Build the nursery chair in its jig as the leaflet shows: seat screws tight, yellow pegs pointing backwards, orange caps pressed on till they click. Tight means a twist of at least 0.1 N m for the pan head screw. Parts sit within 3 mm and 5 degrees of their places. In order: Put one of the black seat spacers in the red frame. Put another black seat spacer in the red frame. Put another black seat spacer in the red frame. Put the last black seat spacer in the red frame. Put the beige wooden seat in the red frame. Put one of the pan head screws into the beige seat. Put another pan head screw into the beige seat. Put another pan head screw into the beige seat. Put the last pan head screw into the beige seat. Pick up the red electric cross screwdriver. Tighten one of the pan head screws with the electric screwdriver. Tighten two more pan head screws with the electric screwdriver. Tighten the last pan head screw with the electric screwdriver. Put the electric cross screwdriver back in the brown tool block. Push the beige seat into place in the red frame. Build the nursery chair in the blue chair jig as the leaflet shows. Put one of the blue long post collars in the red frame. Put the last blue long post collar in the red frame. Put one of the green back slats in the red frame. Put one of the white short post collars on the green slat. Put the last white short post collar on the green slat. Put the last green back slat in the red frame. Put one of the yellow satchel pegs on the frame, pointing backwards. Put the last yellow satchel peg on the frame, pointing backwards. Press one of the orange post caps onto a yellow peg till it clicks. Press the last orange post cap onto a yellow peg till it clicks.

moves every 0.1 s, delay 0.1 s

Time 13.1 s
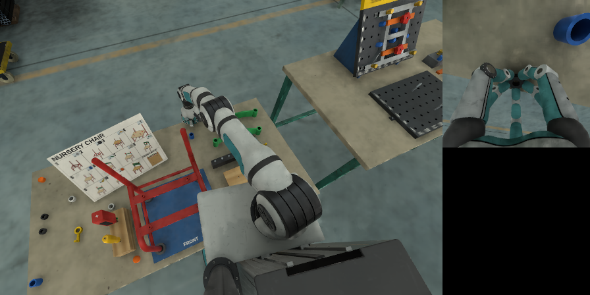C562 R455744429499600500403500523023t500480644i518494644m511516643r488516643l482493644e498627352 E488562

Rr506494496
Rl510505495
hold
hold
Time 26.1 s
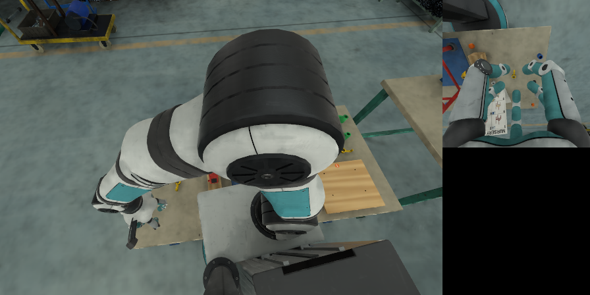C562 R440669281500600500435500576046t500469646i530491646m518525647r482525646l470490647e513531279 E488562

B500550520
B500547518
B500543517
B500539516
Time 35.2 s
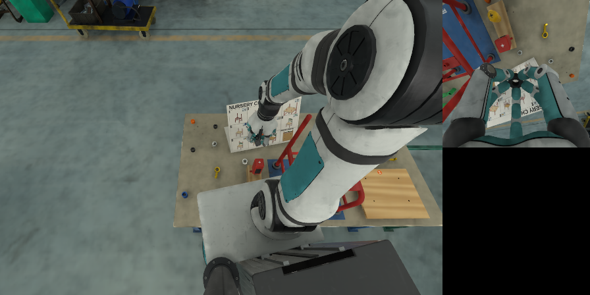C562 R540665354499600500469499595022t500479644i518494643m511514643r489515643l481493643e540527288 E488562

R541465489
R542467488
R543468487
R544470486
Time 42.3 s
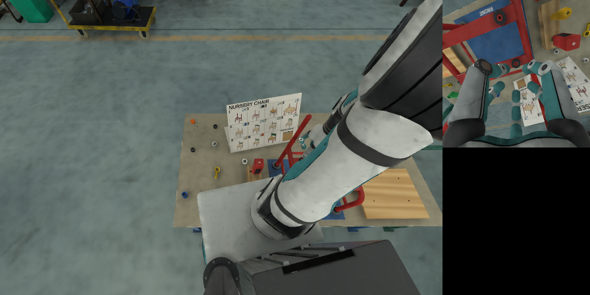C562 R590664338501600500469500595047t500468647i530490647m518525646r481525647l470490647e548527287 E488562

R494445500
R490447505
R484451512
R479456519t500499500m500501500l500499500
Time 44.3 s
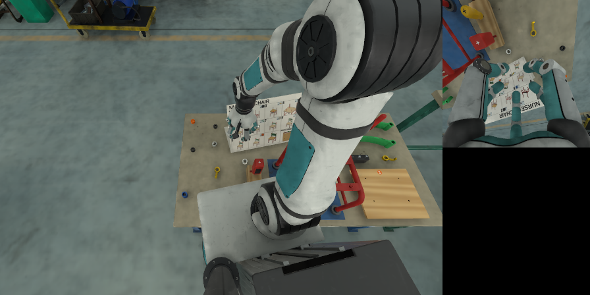C562 R519671362501600499469501595053t500466647i532489647m520527647r480528647l468490647e535529298 E488562

R461537510
R461538511
R462538511
R462538512i501500500l499500500
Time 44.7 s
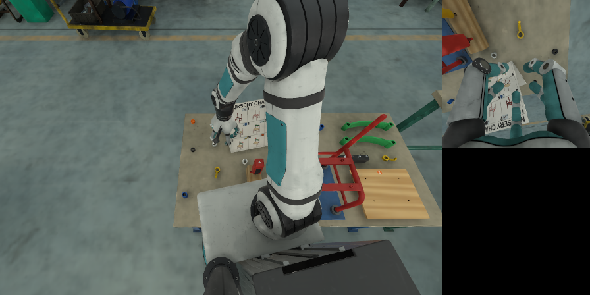C562 R502687367501600499469501595054t500465647i532489647m521528647r480528647l467490647e524537315 E488562

R463538513t500499500r500501500
R463539513
R464538514
R464538515
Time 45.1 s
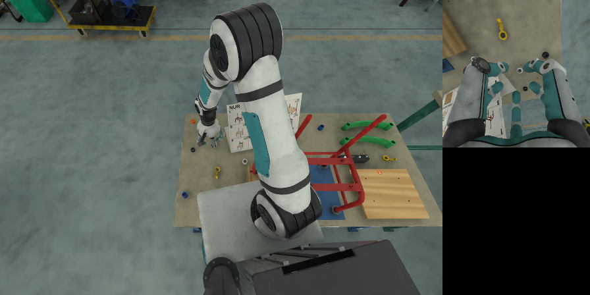C562 R485704373501600499469501595055t500464647i533489647m521528647r480529647l467490647e511550329 E488562

R465539515i501500499m501501499l499499499
R466540515
R467541515r499500500
R469541514
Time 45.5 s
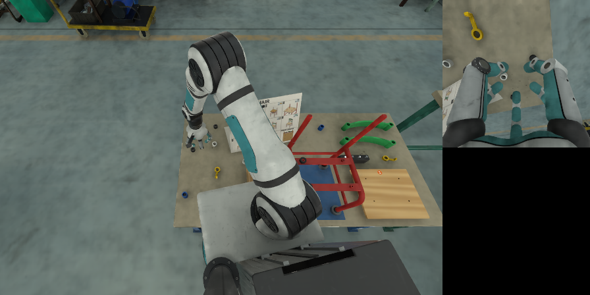C562 R470721380501600499469501595056t500464647i534489646m521529646r479529647l466489646e499567338 E488562

R473542512
R478541509
R486533505
R494522502
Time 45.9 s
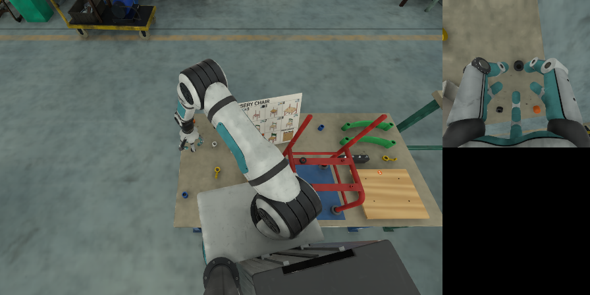C562 R459739385501600499469501595056t500464647i534489646m521529646r479529647l466489646e491586343 E488562

R499511501
hold
hold
R501499499
hold
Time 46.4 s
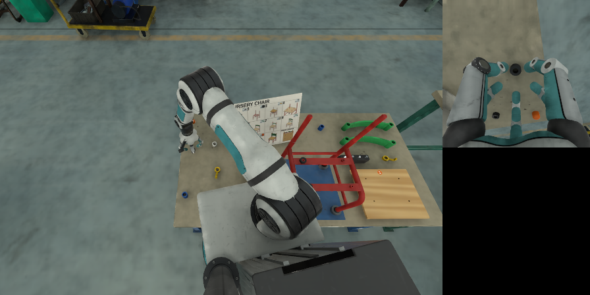C562 R458743385500600500469500595056t500464647i534489646m521529646r479529647l466489646e489592344 E488562

hold
hold
hold
R501498499
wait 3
R502507499t500503499i497501500m499498500r502497499l502501500
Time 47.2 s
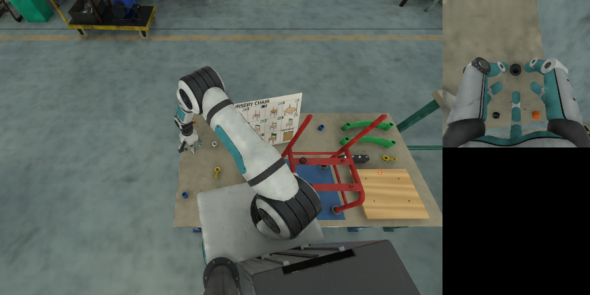C562 R458743385500600500469500595056t500464647i534489646m521529646r479529647l466489646e489592344 E488562

R502515499500500501500t500505499i496501500m498497500r503496499l504501500
R502521499t500506500r504495500
R501521500i496501500m498497500l504501500
R502517499t500504500i496501500m498497500r503496500l504502500
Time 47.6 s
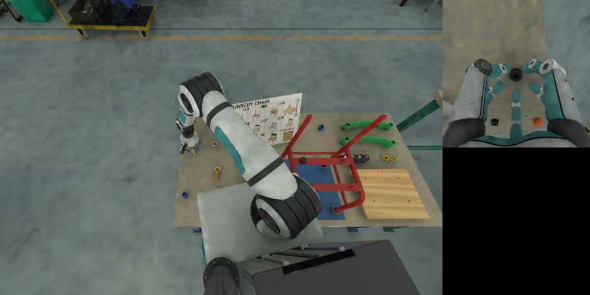C562 R458750385500600499469500595048t500469646i531490646m520527646r482525647l469490646e488597345 E488562

R501510499t500504500i496501500m498497500r503496500l504502500
R501504500i496502500m497497500l504502500
R501501499m497497500l504501500
Ri500501500m499499500l500500501
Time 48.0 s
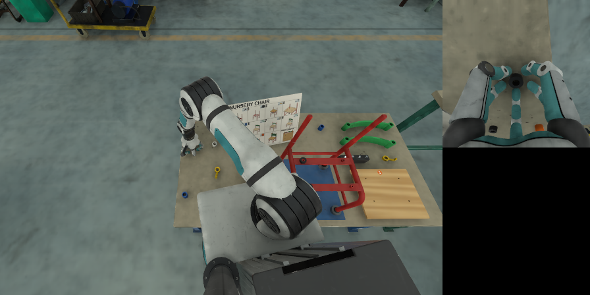C562 R458754385500600500469500595039t500474647i526491646m517524646r485521647l473492646e488602346 E488562

Rt500504499i496501499m498497499r504495498l504501499
Rt500508497i490503496m495492496r507490495l509503496
Rt500511495i485504493m492488494r510487493l515505493
Rt500509496i487504494m493490495r508490494
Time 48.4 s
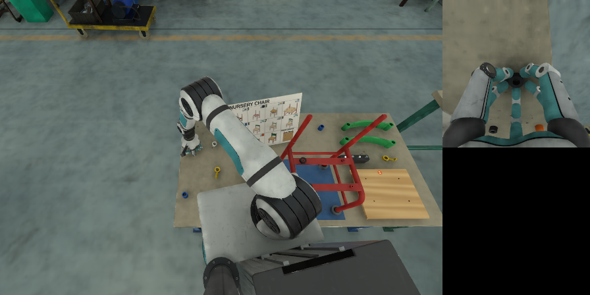C562 R458755385500600500468500595026t500479645i521493645m514518644r489515644l479493644e488602346 E488562

Rt500507497r506491495
Rl506502497
hold
hold
R502492499
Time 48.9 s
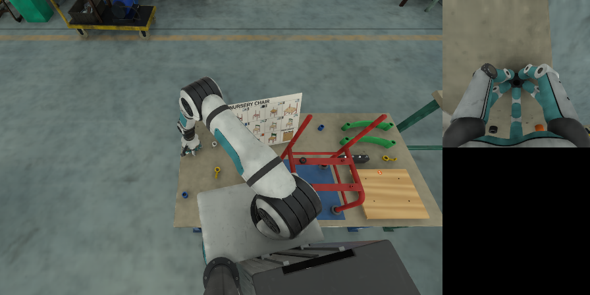C562 R458754385500600500469500595023t500480645i519493644m512516643r490515644l482495643e488602346 E488562

R505484498
R513475496
R522469493
R529462492500501500500
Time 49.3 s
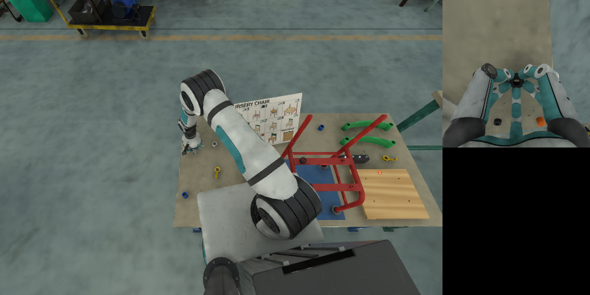C562 R462747384499600500468500595023t500480645i519493644m512516643r490515644l482495643e490596346 E488562

R534458490500502500500
R535456489500503500500
R535456489499503499500
R535457489499504499500
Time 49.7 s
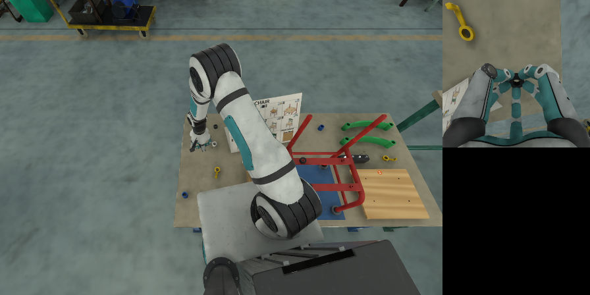C562 R476729380499600500472499596023t500480645i519493644m512516643r490515644l482495643e498576343 E488562

R535457489500504500500
R536457489500504500500i491505495l506501497
R536457489499504499500
R537458488499505499500
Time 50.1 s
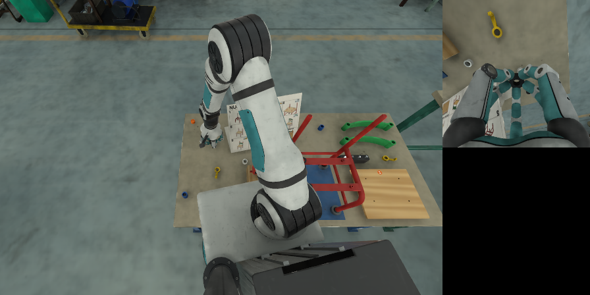C562 R491710375499600501477499597023t500480645i520494644m512516643r489515644l482494643e510558336 E488562

R537459488500505500500
R537459487500505500500
R537459487499505499500
R537459487499505499500
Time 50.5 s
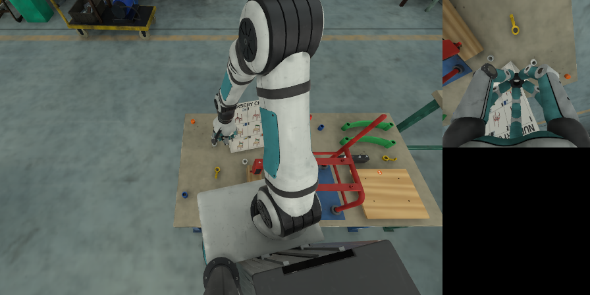C562 R506693370499600501485499599023t500480645i520494644m512516643r489515644l482494643e522543324 E488562

R538460487500505499500
R539461486500505499500
R539461486499505500500
R540462485499505500500
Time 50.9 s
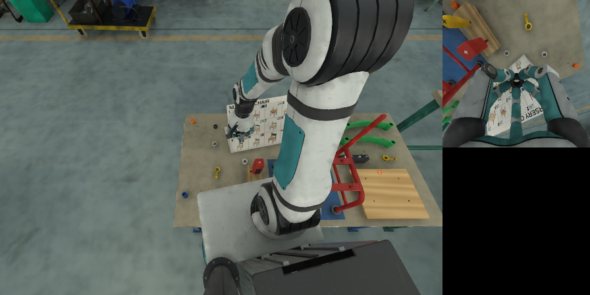C562 R522676364499600501492499600023t500480645i520494644m512516643r489515644l482494643e533532307 E488562

R540462485500505499500
R541463484500506499500i491504495r507491494
R541464484499506499500
R542465484499505499500
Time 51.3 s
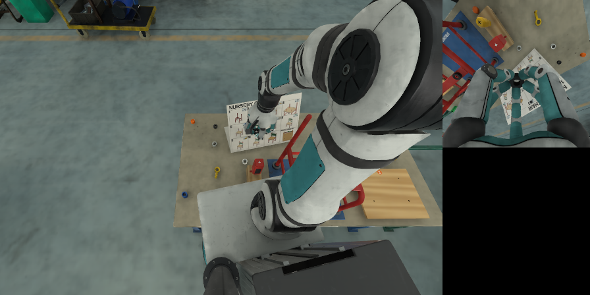C562 R539659358499600501500499600023t500480645i520494644m512516643r489515644l483494643e540527286 E488562

R543467484499505499500
R545469483499505499500
R547472483499506499500
R549477483499506499500
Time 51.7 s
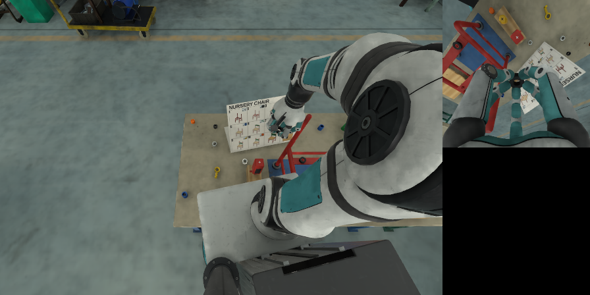C562 R558646350499600501508500600023t500480645i520494644m512516643r489515644l483494643e538526270 E488562

R551482483499505499500
R553492484499505499500
R554502486500505499500
R554512489499505499500l505502498
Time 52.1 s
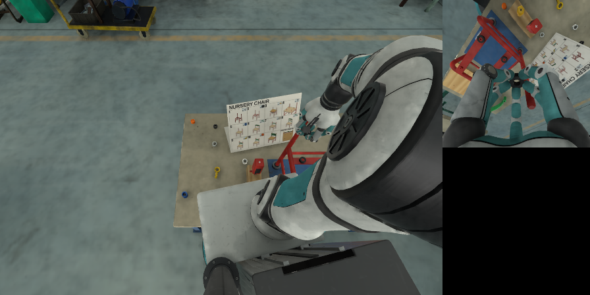C562 R579640343499600500516500599023t500480645i519494644m512516643r489515644l483494643e534527267 E488562

R553519493499504499500
R552525496499504499500
R550528498500504499500
R548531500500504499500
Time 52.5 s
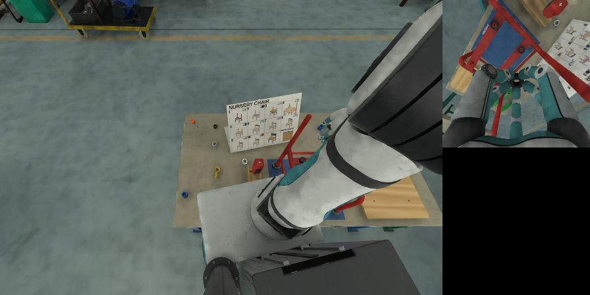C562 R601649339498600500523500597023t500481645i519494644m512516643r489515644l482494644e542526279 E488562

R547534501500504499500
R546535501500504499500
R545535501500503499500
R543534502500503498500
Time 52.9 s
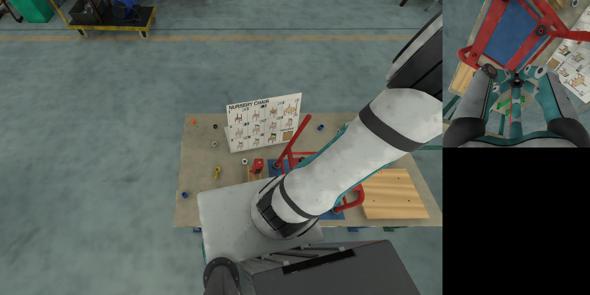C562 R621663339498600500528500596023t500481645i519494644m512516643r489515644l482494644e560530293 E488562

R539532502
R530525501500501499500
R520518501
R510509501
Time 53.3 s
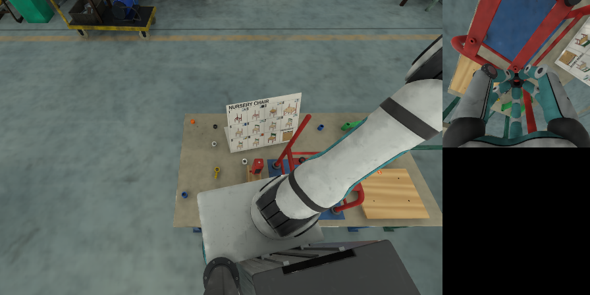C562 R635676340499600500531501595023t500481645i519494644m512516643r489515644l482494644e576538301 E488562

R502503500
hold
hold
hold
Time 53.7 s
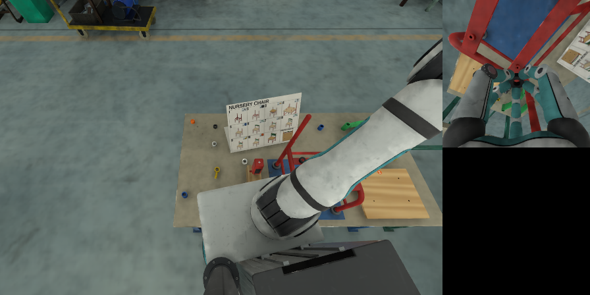C562 R637677340499600500531500595023t500481645i519494644m512516643r489515644l482494644e579540302 E488562

hold
R499499500
R498499501
Ri491504496r508490493l505503497
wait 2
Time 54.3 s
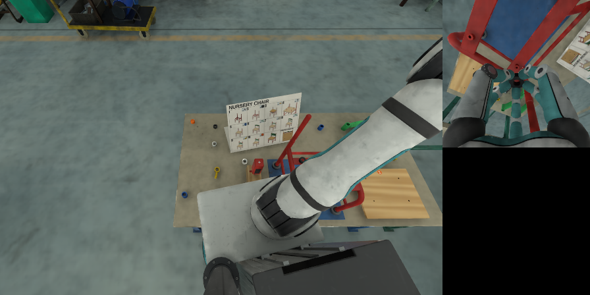C562 R637677340499600500531500595023t500481645i519494644m512516643r489515644l482494643e579540302 E488562

hold
hold
hold
R499506498503500500500
R498512497507500500500
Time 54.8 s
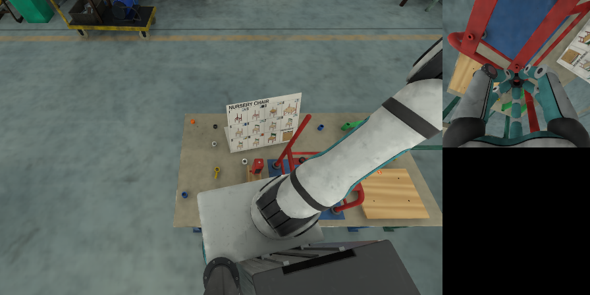C562 R637678340499600501530500595023t500481645i519494645m512516643r490515644l482495643e579540302 E488562

R498518496510500500500
R499522496511500499500
R499520497510500499500
R499515498507500500500
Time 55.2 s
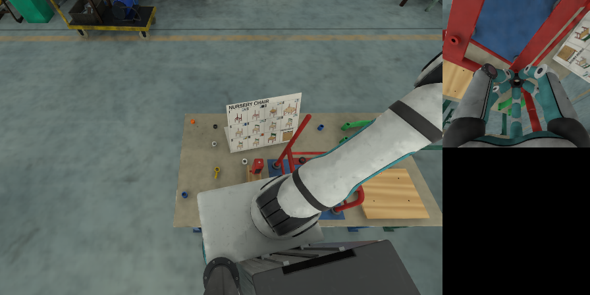C562 R636686339500599515530486594023t500481645i519494645m512516643r490515644l483495643e583542301 E488562

R500510499
R499506500
R499503502
R499501503
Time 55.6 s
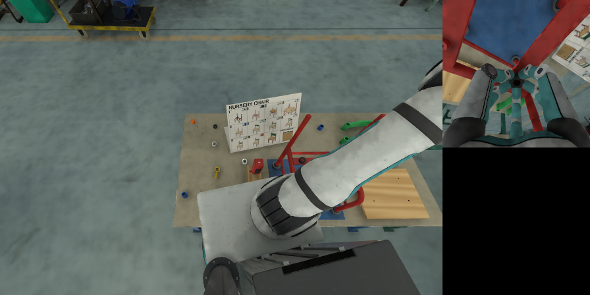C562 R636690339499598519530482594022t500481645i520494645m512516643r490515644l483495643e586544301 E488562

R498501503497500500500
R498501502492500500500
R499502502490500500500i491505495m494495496l505502498
R499503502489500499500
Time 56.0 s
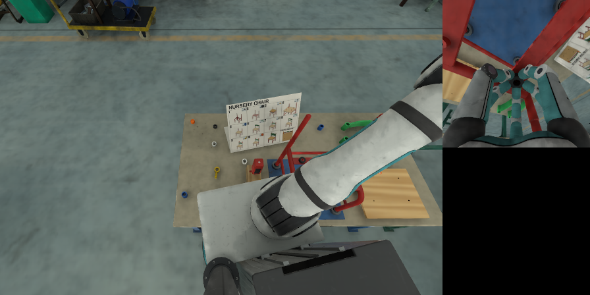C562 R636691340500599512530489595022t500481645i519494645m512516643r490514644l483495643e586545303 E488562

R499502501491500499500
R499501500494500500500
R499500499497500500500
hold
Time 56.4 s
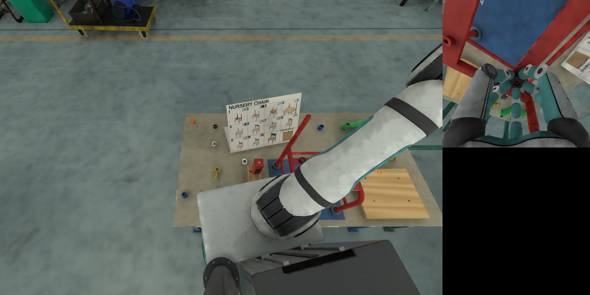C562 R636692340500600501530499595022t500480645i519494645m511516643r489514644l482494644e586547307 E488562

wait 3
Rm496494497
R498500499
hold
hold
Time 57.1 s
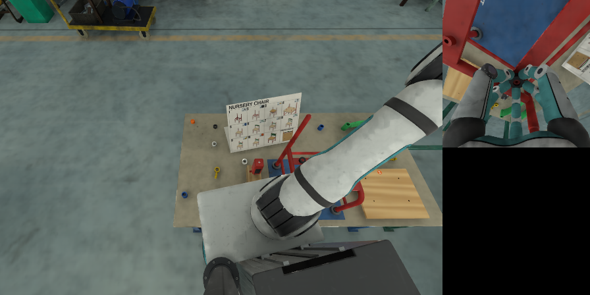C562 R636692340500600500530500595022t500481645i519494645m512516643r489514644l482494644e586547307 E488562

Rt500504498i493504496m497496497r506493495l504502498
Rt500501499i498501498m499498499r502497498l501501499
Rt500499500i501500500m500501500r499500500l499500500
hold
Rt500499500i501500500m501501500r500500499
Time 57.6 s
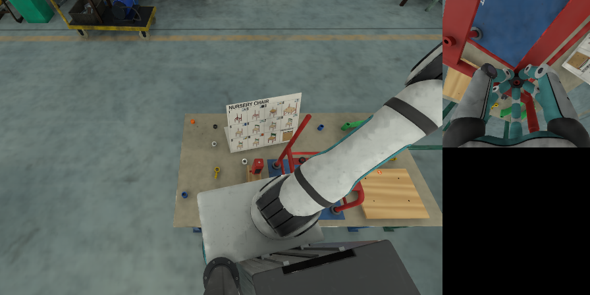C562 R636692340500600500530500595024t500480645i520494644m512517644r488515644l481494644e586547307 E488562

Rt500499500r500500499l499499500
Rt500497500i503499500m502502500r499502500l497499500
Rt500496500i504499500m503503500r498504500l495498500
Rl497499500
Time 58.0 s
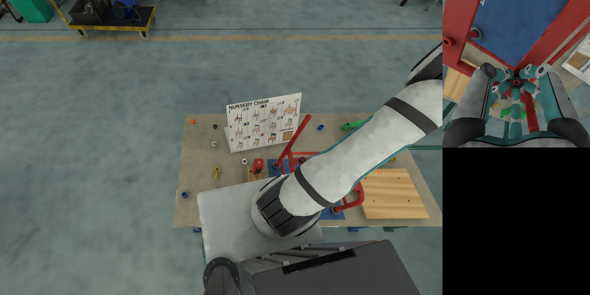C562 R636692340500600500530500595028t500478645i521494644m513518644r487517644l480494644e586547307 E488562

Rt500497501i503499501l498499501
R500497500t500496501i503499501m501502501r498503501l497499501
R499491500t500496501i503498502m502502502r497504502l496498502
R498482499m502503503l496498502
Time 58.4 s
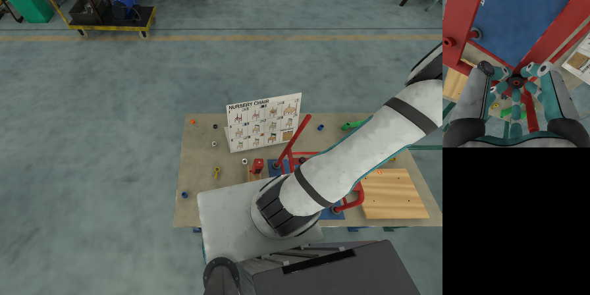C562 R636692340500600500530500595036t500474645i525492645m515521644r485520644l476492645e586547307 E488562

R494472497t500498501i502499501
R489463496t500498501i502499501m501502501r499502501l497499501
R485455496m501501500
R481452498
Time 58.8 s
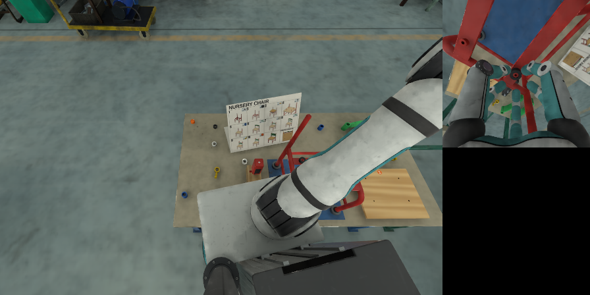C562 R634681339500600500530499595043t500470646i528491646m517524647r483524646l472491646e579540303 E488562

R476455507i501500500
R471462518t500499500i501500500m501501500r499501500l499500500
R468471529499501501500
R467479537500502501500
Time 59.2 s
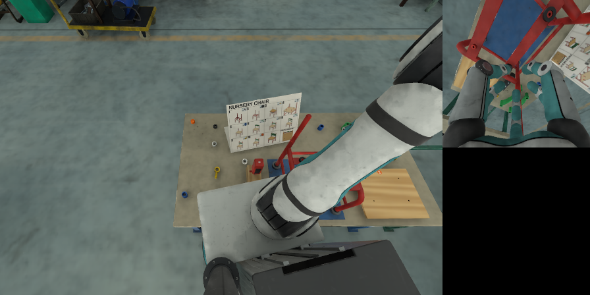C562 R624662343501600500530499595045t500469647i529490647m518525646r482525647l471490647e564532296 E488562

R467486542500503501500
R467490543500504501500t500499500i501500500
R467493544500504501500
R467495545501504500500
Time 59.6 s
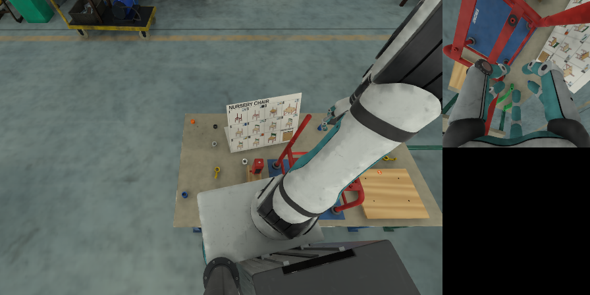C562 R610655360500600499534500594047t500469647i529490647m519525647r482525647l470490647e558531298 E488562

R467496544501505500500
R465497543501505501500i501500500m500501500r499501500l499500500
R463497542501505501500
R462498539500505500500
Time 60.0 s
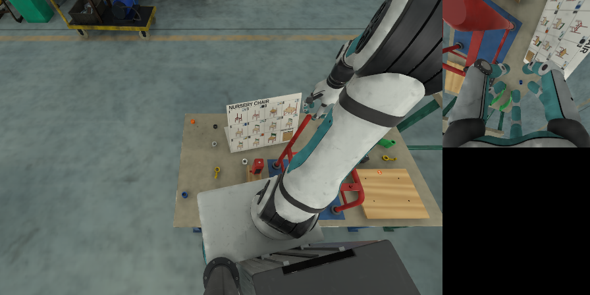C562 R595653379500600500541500591048t500468647i530490647m519525647r482525647l470490647e555533305 E488562

R460499537501505500500
R458500535501506501500t500499500i501499500m501501500l499500500
R456500532501506501500
R454501529501506501500
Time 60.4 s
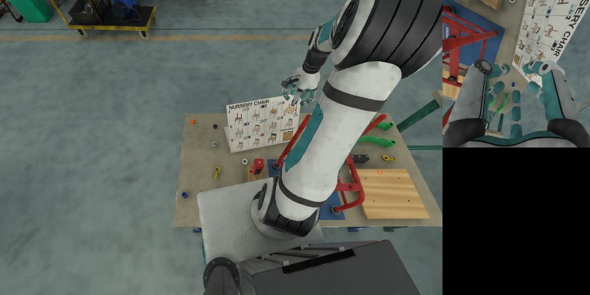C562 R578653396501600499548500587049t500468647i531490647m519526647r481526647l469490647e552536314 E488562

R452502526501506500500
R451503524500506500500t500499500r499501500l499499500
R450503522500506501500
R450504519501506501500
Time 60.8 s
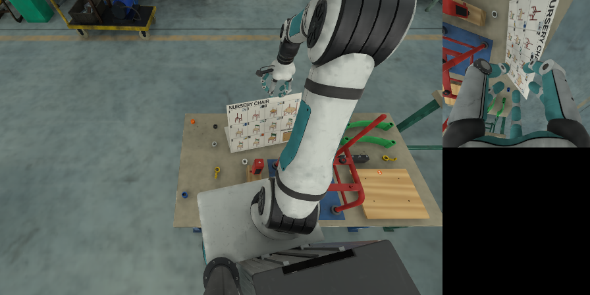C562 R557654408501600499556500583050t500467647i532490647m519527647r481526647l469490647e546539321 E488562

R449505518501506501500
R449506517501506501500t500499500i501500500m501501500r500501500l499500500
R449509516500506500500
R449510516500507500500
